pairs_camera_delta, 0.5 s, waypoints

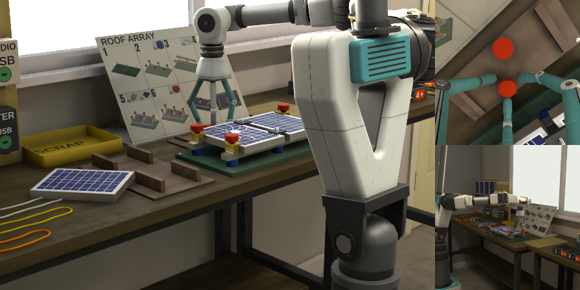R -12 -32 1903, 1 96 29, 89 13 -45, 42, tips 0 -27 199, 24 14 200, -24 14 200. Base. Camera 525, 0 -96 -29

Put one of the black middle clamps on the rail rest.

position x=+0 y=-32 z=-10 grip=+1 thumb thumb_x=+0 thumb_y=+0 thumb_z=+0 index index_x=+0 index_y=+0 index_z=+0 middle middle_x=+0 middle_y=+0 middle_z=+0 | base forward=+0 left=+0 turn_left=+0.0
